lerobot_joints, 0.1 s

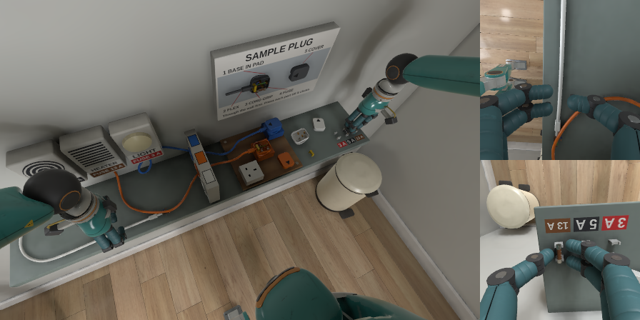R joints 97 72 -120 71 121 -58 -88, 507 -467 20, 0 1 -100, -6 100 1, 14, tips 0 -16 145, 12 15 147, -12 15 147. L joints 106 74 -118 107 -79 56 51, 430 303 41, -1 0 -100, 100 8 -1, 15, tips 0 17 130, 12 -16 131, -12 -15 131. Torso joints 482. Base. Camera 212 94 633, 43 -21 -88, -35 -93 5
{"right_j1.pos": 97.3, "right_j2.pos": 72.0, "right_j3.pos": -120.2, "right_j4.pos": 71.0, "right_j5.pos": 120.5, "right_j6.pos": -57.9, "right_j7.pos": -88.0, "right_grip.pos": 11, "right_thumb_x.pos": 0.0, "right_thumb_y.pos": -16.3, "right_thumb_z.pos": 145.3, "right_index_x.pos": 11.5, "right_index_y.pos": 15.0, "right_index_z.pos": 146.9, "right_middle_x.pos": -11.5, "right_middle_y.pos": 15.1, "right_middle_z.pos": 146.5, "left_j1.pos": 106.4, "left_j2.pos": 73.7, "left_j3.pos": -117.7, "left_j4.pos": 107.4, "left_j5.pos": -78.8, "left_j6.pos": 56.2, "left_j7.pos": 51.2, "left_grip.pos": 12, "left_thumb_x.pos": 0.0, "left_thumb_y.pos": 16.9, "left_thumb_z.pos": 129.7, "left_index_x.pos": 11.5, "left_index_y.pos": -15.7, "left_index_z.pos": 130.6, "left_middle_x.pos": -11.5, "left_middle_y.pos": -15.4, "left_middle_z.pos": 130.7, "t1.pos": 482.3, "forward.pos": 0.0, "left.pos": 0.0, "turn_left.pos": 0.0}

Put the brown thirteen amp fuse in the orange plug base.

{"right_j1.pos": 97.2, "right_j2.pos": 72.0, "right_j3.pos": -120.2, "right_j4.pos": 71.0, "right_j5.pos": 120.5, "right_j6.pos": -57.7, "right_j7.pos": -88.0, "right_grip.pos": 7, "right_thumb_x.pos": 0.0, "right_thumb_y.pos": -12.4, "right_thumb_z.pos": 145.3, "right_index_x.pos": 11.5, "right_index_y.pos": 10.0, "right_index_z.pos": 146.9, "right_middle_x.pos": -11.5, "right_middle_y.pos": 11.1, "right_middle_z.pos": 146.5, "left_j1.pos": 106.4, "left_j2.pos": 73.7, "left_j3.pos": -117.7, "left_j4.pos": 107.4, "left_j5.pos": -78.8, "left_j6.pos": 56.2, "left_j7.pos": 51.2, "left_grip.pos": 12, "left_thumb_x.pos": 0.0, "left_thumb_y.pos": 17.0, "left_thumb_z.pos": 129.7, "left_index_x.pos": 11.5, "left_index_y.pos": -16.0, "left_index_z.pos": 131.0, "left_middle_x.pos": -11.5, "left_middle_y.pos": -15.8, "left_middle_z.pos": 131.2, "t1.pos": 482.3, "forward.pos": 0.0, "left.pos": 0.0, "turn_left.pos": 0.0}
